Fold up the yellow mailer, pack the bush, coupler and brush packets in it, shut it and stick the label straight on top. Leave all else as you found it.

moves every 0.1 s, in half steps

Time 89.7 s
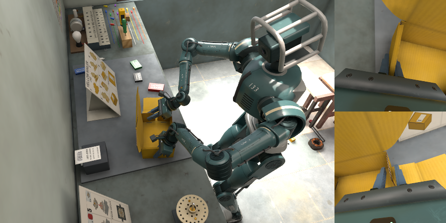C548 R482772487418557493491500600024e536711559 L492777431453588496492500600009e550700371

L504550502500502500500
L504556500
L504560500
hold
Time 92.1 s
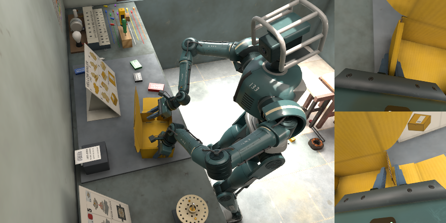C548 R482771488418557493492500600024e536711559 L492778431455589497494500600011e549701372

hold
hold
R503504499
hold
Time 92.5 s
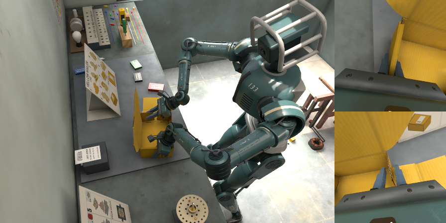C548 R481771488418557493492500600024e536711560 L491778431456590498493499600011e549700372

L501512498498500504504
L501520498
L503528499499500502500
L503534499
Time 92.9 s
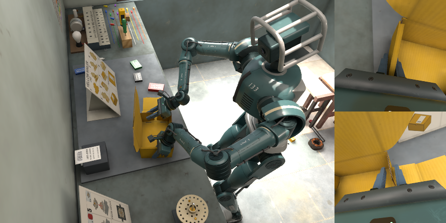C548 R481771488418557493492500600024e536711560 L490778432455589498494499600015e549701372

L502536496
L502536496
hold
hold
